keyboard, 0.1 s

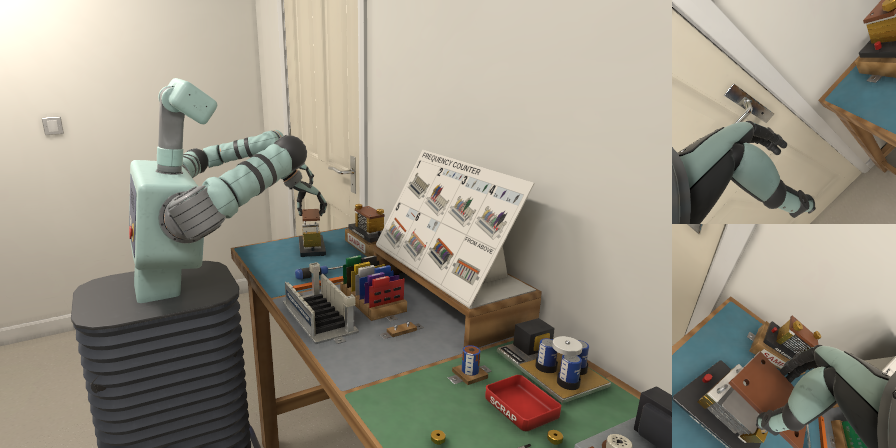R -95 527 1618, 0 100 -2, 100 0 7, 51, tips 13 6 105, 18 70 105, 3 71 105. L -146 511 1903, 0 100 0, -91 0 -41, 66, tips 13 0 104, 18 -78 105, 3 -79 106. Base. Camera 658, -1 33 94, 100 2 0

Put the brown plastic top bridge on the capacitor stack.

R> f6 w1 x15
